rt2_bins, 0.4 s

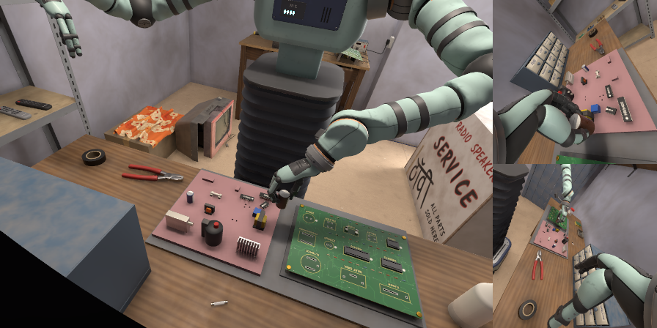R 400 -500 321, 0 0 -100, 51 86 0, 81, tips 13 -10 103, 18 89 104, 3 90 105. L 449 79 103, 0 1 -100, -56 83 1, 20, tips 13 -21 104, 20 -54 105, 6 -55 105. Camera 888 86 525, -76 -18 -62, -32 94 11

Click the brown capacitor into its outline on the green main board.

0 128 128 128 128 128 128 0 128 128 128 128 128 128 128 128 128 121 147 128 128 129 44 237 128 128 128 128 128 128 128 128 128
